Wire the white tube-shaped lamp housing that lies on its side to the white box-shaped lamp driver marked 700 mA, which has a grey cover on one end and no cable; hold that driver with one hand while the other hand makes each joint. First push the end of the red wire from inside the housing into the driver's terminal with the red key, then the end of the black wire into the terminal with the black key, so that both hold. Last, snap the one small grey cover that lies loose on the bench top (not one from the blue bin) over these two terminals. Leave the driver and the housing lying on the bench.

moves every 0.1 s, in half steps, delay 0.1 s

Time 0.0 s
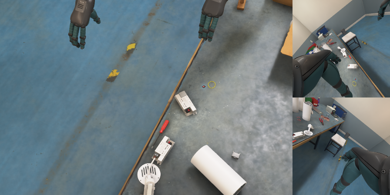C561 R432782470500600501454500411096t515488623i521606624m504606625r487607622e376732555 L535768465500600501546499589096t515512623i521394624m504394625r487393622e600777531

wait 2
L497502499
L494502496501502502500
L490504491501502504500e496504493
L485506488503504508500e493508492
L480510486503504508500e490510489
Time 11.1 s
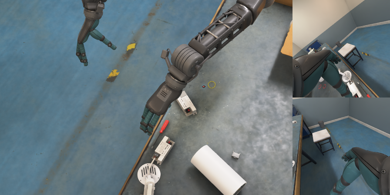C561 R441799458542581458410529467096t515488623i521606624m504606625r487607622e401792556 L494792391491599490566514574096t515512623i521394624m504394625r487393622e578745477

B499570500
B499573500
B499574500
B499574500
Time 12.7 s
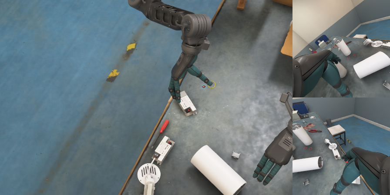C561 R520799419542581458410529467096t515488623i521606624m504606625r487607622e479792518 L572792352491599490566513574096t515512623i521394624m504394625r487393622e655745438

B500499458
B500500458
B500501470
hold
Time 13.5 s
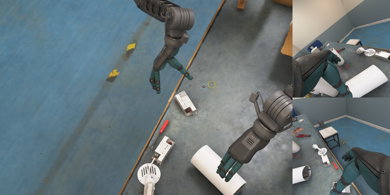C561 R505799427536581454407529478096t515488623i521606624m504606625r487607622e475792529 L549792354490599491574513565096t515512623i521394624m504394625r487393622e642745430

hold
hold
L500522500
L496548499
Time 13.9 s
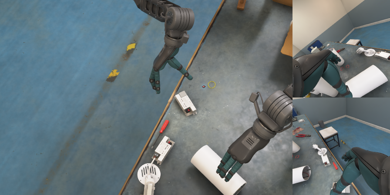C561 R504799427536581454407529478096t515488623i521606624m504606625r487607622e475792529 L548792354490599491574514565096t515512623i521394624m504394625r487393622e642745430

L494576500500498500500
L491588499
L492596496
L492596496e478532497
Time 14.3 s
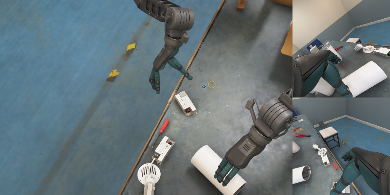C561 R504799427536581454407529478096t515488623i521606624m504606625r487607622e475792529 L547808354490599491574513566096t515512623i521394624m504394625r487393622e639752430

L492596494e474532498
L491592492e470534499
L492578494
L494554496
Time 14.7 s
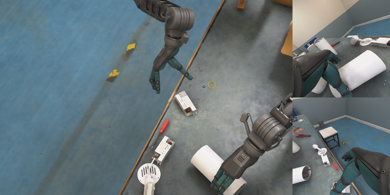C561 R504799427536581454407529478096t515488623i521606624m504606625r487607622e475792529 L546826353490599491574513566096t515512623i521394624m504394625r487393622e634758430

L497526497
L499508498
hold
hold
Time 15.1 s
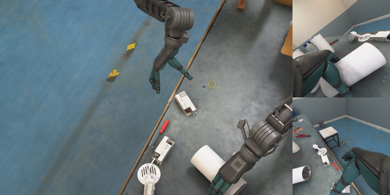C561 R504799427536581454407529478096t515488623i521606624m504606625r487607622e475792529 L545832353490599491574514566096t515512623i521394624m504394625r487393622e632760430

Lt500495501i500505501m500506500r500506500
Lt500489501i500512501m500512500r500512500
Lt500488501i500514501m500512500r500512500
Lt500487500i500512500m500512500r500512500
Lt500495500i500511500m500512500r500512500
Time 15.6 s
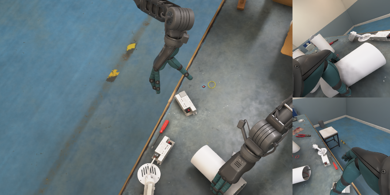C561 R504799427536581454407529478096t515488623i521606624m504606625r487607622e475792529 L545832353490599491574514566080t515502624i521407626m504405625r488405622e632760430

Lt500492501i500503500m500501500r500505500
Lt501472500i500513501m500504500r500503500
L500500500500498500500t502451493i499521499m500507499r500505500
Lt503448490i499526498m500511498
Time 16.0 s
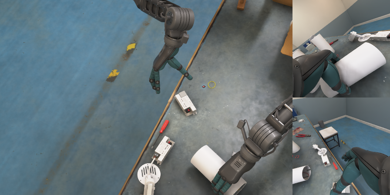C561 R504799427536581454407529478096t515488623i521606624m504606625r487607622e475792529 L545832353490599491574514566074t516499625i521410626m504409625r487409622e632760430

Lt502449489i499529497m500514498
Li500530497m501515498r501508500
hold
hold
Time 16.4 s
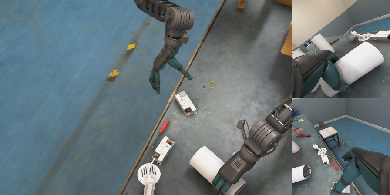C561 R504799427536581454407529478096t515488623i521606624m504606625r487607622e475792529 L545832353490599491573514567072t516496625i521409626m504409625r487409621e632760430

hold
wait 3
L499496498
hold
hold
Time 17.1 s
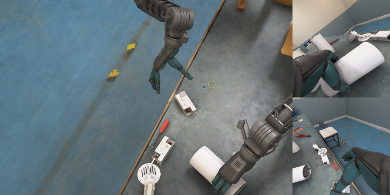C561 R504799427536581454407529478096t515488623i521606624m504606625r487607622e475792529 L545832353490599491573514567072t516497625i521409626m504409625r488409621e632760430

hold
R501502497 L500474500t500451489
R502504493e493488498 L501448502
R503506491e490482495 L499428504502502499500
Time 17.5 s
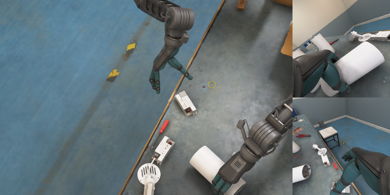C561 R504799427536581454407529478096t515488623i521606624m504606625r487607622e475792529 L545831353490599491573513567072t516497625i521410626m504409625r488409621e633760430

R502504487e490482495 L500430513506502498500
R502508489e498492494 L498448526517504494500
R503506491 L496472539528506490500
R502506489 L494492546534508489500
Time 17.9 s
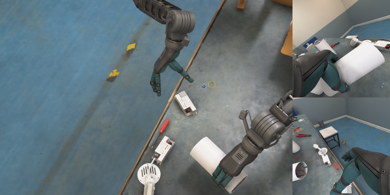C561 R505800424536581454407529478096t515488623i521606624m504606625r487607622e474789528 L545817357492600499575507566072t515497625i521410626m504409625r488409621e635754429

R502506487 L493498549534510489500
R504508488 L494502551534510489500
R505508490 L496504552535508486500
R505508490 L495506554535508486500
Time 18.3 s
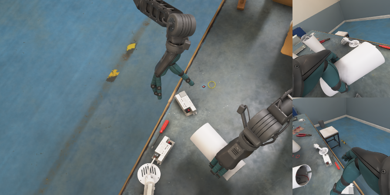C561 R506802422536581454407529478096t515488623i521606624m504606625r487607622e475789527 L544817366500598519578488561072t515497625i521410626m504409625r488409621e631754429

R502506489 L494504553534508489500
R502506487 L494504551534508489500
R502508489 L496504550534508489500
R504508488 L494506553536510488500e459506503
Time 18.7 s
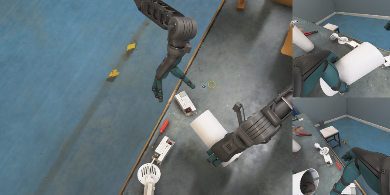C561 R506803420536581454407529478096t515488623i521606624m504606625r487607622e477788525 L544818379511589545579465550072t515497625i521410626m504409625r488409621e623755429

R505506490 L494504551534510489500e457504504
R503504491 L494504540526508489500e463504504
R502504493 L497502528518504492500e475504502
hold
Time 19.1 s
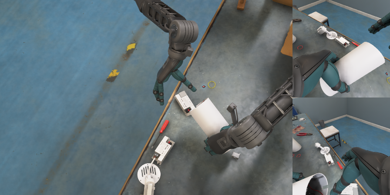C561 R507805418536581454407529478096t515488623i521606624m504606625r487607622e478788524 L543819389520576561578450537072t515496625i521410626m504409625r488408621e616756429

L499498504504500499500
hold
hold
hold
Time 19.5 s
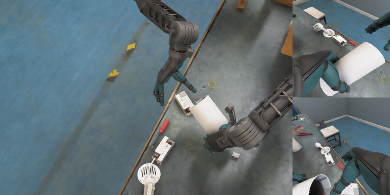C561 R507805418536581454407529478096t515488623i521606624m504606625r487607622e478788524 L543819391521574564578448535072t515496625i521410626m504409625r488408621e615757429

hold
hold
L501500497
hold
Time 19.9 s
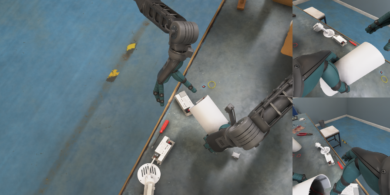C561 R507805418536581454407529478096t515488623i521606624m504606625r487607622e478788524 L543819391521574564578448535072t515496625i521410626m504409625r488408621e615757429

Lt503451490
hold
hold
R508504487503500503500
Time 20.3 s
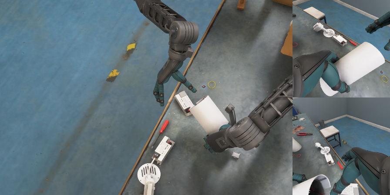C561 R507805418536581454407529478096t515488623i521606624m504606625r487607622e478788524 L543820391521574564578448535072t515497625i521410626m504409625r488408621e615757429

R519512475506500504500
R532522464506500504500
R535532461503502503500
R535540459
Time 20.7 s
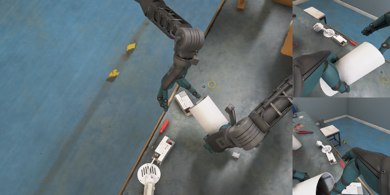C561 R512809412534583456406528479096t515488623i521606624m504606625r487607622e485787518 L543820391521574564578448535072t515497625i521410626m504409625r488408621e615757429

R532542458501500502500e531482473
R530544458e521468470
R525540460500500500500e518462471
R521534470e518472477
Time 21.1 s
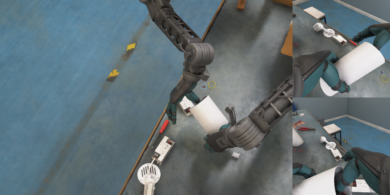C561 R518817404533584457406527479096t515488623i521606624m504606625r487607622e489783514 L543820391521574564578448535072t515497625i521410626m504409625r488408621e615757429

R519526481e514482485
R513518496e504492494 Lt504451489m500515498
R508514506e494498502
R503506508e492500503
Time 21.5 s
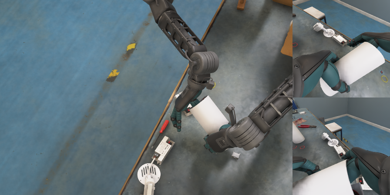C561 R521822402534584457406527480096t515488623i521606624m504606625r487607622e492779511 L543820391521574564578448535072t516496625i521409626m504409625r488409621e615757429

R498502507e492500503
R491492511e479490505
R484486520e463484510 L499498498
R477482527e458488514
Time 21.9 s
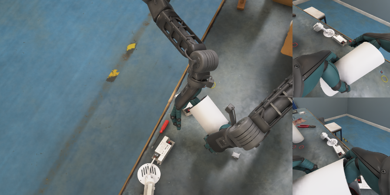C561 R520822403534584457406527480096t516488623i521606624m504606625r487607622e490779511 L544820391521574564578448535072t516496625i521409626m504409625r488409621e615757429

R476482529t498500500e460496520
R478484529e465500520
R480482528
R480482528
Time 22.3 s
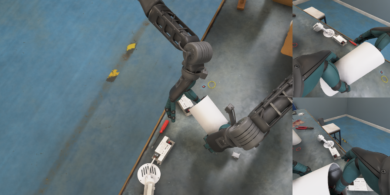C561 R515818410534584457406527480096t516488623i521606624m504606625r487607622e480777516 L543820391521574564578448535072t516496625i521409626m504409625r488409621e615757429

R478482529
R478482529t498500500
R479482526
R485490524t497499500
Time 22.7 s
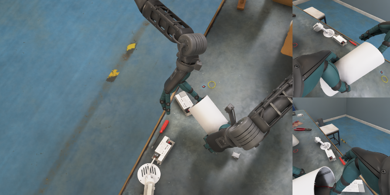C561 R512814415534584457406527480096t516488623i521606624m504606625r487607622e476777519 L543820391521574563578448535072t516496625i521409626m504409625r488409621e615757429

R491498522
R495502523 Lt500451490m500515499
R492500522t494499499
R485494524
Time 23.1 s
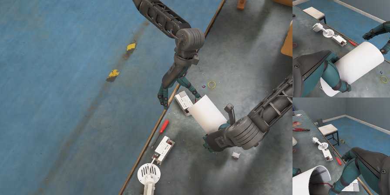C561 R510814420533584457406527480096t520489623i521606624m504606625r487607622e472778523 L543820391521574564578448535072t519496625i521409626m504409625r488409621e615757429

R477488527t490498499 Lt497451489
R475484527
R479486524t501500500
R488492515
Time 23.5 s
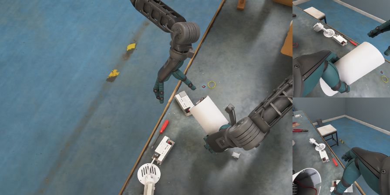C561 R506812425533584457406527480096t511487622i521606624m504606625r487607622e468779527 L543820391521574564578448535072t514496624i521409626m504409626r487408621e615757429

Rt504501501
R499498498
R499498498
hold
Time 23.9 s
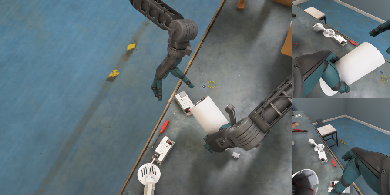C561 R505811426534584457406527480096t515488623i521606624m504606625r487607622e466779529 L543820391521574564578448535072t514496624i521409626m504409626r487408621e615757429

Lt503451490
hold
hold
Rr500499500
Ri501500500m501500500r500480501
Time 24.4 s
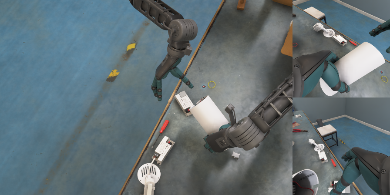C561 R505811426534584457406527480096t515488623i521606624m504606625r487607622e466779529 L543820391521574564578448535072t514496624i521409626m504409626r487408621e615757429

Ri502500500r501448487
Rm502500500r502436457
Ri502500500r502456447 Lt504451490
Rr502484459
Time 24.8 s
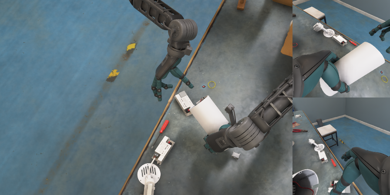C561 R505811426534584457406527480096t515488623i523606624m505606625r489546596e466779529 L543820391521574564578448535072t514496624i521409626m504409626r487408621e615757429

Rr501498485
Rr500500494
Rr500500497
hold
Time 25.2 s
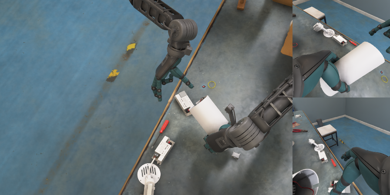C561 R505811426534584457406527480096t515488623i524605624m506606625r490540568e466779529 L543820391521574564578448535072t515496625i521409626m504409626r487408621e615757429

R500492500e502498499 L500492500e500492500
R500480500e502486499 L500478500e500480500
R499466498e502468499 L499464498e500466500
R499454498e500456500 L499452496e500456500
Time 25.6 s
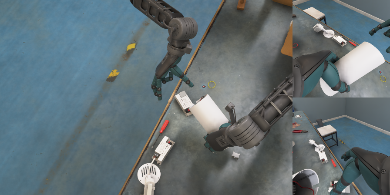C561 R505807426534584457406527480096t515488623i524605624m506606625r490540566e466776529 L543816391521574564578448535072t515496625i521409626m504409626r487408621e616753429

R499444498e499450498 L499442498e502450499
R500446500e499452498 L500442500e502450499
R500452500e500454500 L500448500e500452500
R500454500e500454500 L499452498e498452501
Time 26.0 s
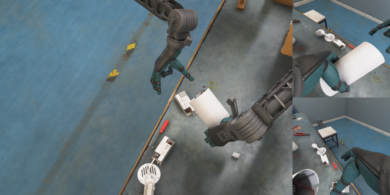C561 R505797426534584457406527480096t515488623i524605624m506606625r490540566e466766528 L543805391521574564578448535072t515496625i521409626m504409626r487408621e616743429

R500452500e500454500 L499452498e498452501
R499454498e500454500 L499452498e500454500
R499456498e500456500 L500454500e500454500
R500458500e500456500 L500458500e500456500
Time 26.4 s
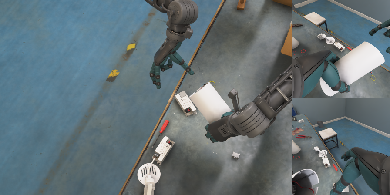C561 R505787426534584457406527480096t515488623i524605624m506606625r490540566e466757528 L543796391521574564578448535072t515496625i521409626m504409626r487408621e616734429

R500458500e500456500 L499456498e498456501
R500456500e500456500 L499454498e498456501
R500456500e500456500 L499454498e500454500
R500460500e500458500 L500458500e500456500
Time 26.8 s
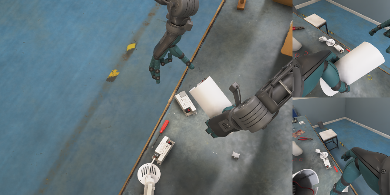C561 R505779426534584457406527480096t515488623i524605624m506606625r490540566e466750528 L543788391521574564578448535072t515496625i521409626m504409626r487408621e616727429

R500470500e501460502 L500468500e498460501
R499482498e501474502 L500480500
hold
hold
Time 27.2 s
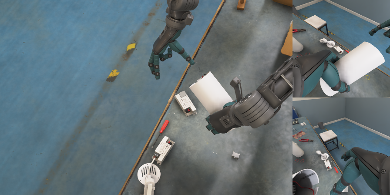C561 R505774426534584457406527480096t515488623i524605624m506606625r490540566e466742529 L543783391521574564578448535072t515496625i521409626m504409626r487408621e615720429

hold
hold
hold
hold
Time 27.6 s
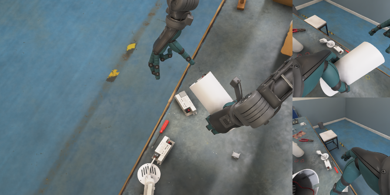C561 R505774426534584457406527480096t515488623i524605624m506606625r490540566e466742529 L543783391521574564578448535072t515496625i521409626m504409626r487408621e616720429

hold
R500500500 L499498498 B500499500
B501492500
B503481500
